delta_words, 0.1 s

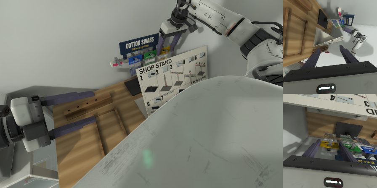R 131 354 622, -14 96 25, -88 0 -48, 81. L -166 324 217, 72 38 58, 10 -89 45, 85. Base. Head -46 50. Camera 575, 0 76 65, 100 0 0

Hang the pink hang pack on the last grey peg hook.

R right 1 up 7 near 1 tipaway 0 L right 0 B500500500
